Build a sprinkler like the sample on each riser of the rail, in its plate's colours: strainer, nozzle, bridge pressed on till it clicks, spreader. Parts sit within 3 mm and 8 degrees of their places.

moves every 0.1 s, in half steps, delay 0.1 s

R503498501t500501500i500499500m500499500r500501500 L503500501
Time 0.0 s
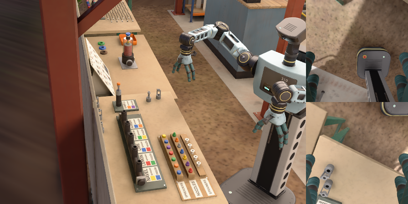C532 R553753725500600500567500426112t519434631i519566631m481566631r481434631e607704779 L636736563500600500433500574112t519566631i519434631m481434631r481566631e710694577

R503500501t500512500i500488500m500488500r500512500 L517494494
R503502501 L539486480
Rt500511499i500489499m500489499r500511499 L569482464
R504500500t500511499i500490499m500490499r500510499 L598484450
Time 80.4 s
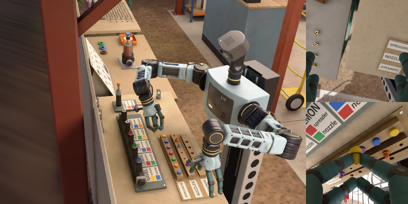C532 R514761605539590482542500591005t519489630i519510630m481505628r481494628e504726690 L558736492500600500454500589112t519566631i519434631m481434631r481566631e629703509

R391480572e507484526
R392482569
R395488567
R406496562
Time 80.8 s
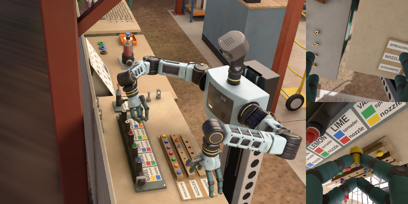C532 R495758617539590482542500591005t519489630i519510630m481505628r481494628e505724695 L558736492500600500454500589112t519566631i519434631m481434631r481566631e629704509

R430510547
R457522531
R480522515
hold
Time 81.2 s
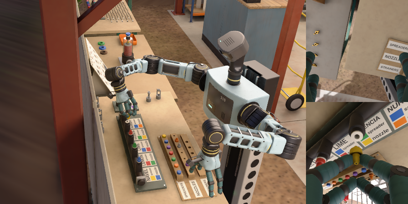C532 R482759625539590482541500591005t519489630i519510630m481505628r481494628e505724696 L558736492500600500454500589112t519566631i519434631m481434631r481566631e629704509

hold
hold
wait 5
R505504502
R505508502
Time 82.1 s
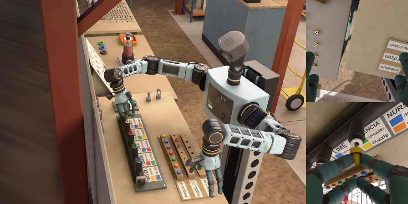C532 R481760626539591482542500591005t519489630i519510630m481505628r481494628e505725696 L558736492500600500454500589112t519566631i519434631m481434631r481566631e629704509

R505514502
R504514503
R501516502
R501514502
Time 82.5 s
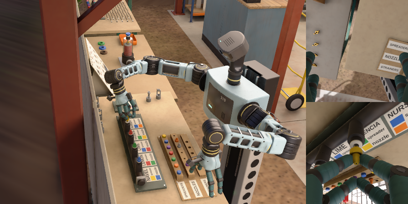C532 R481762626539591483541500591005t519489630i519510630m481505628r481494628e505725697 L558736492500600500454500589112t519566631i519434631m481434631r481566631e629704509

R501510502
hold
hold
R503500501
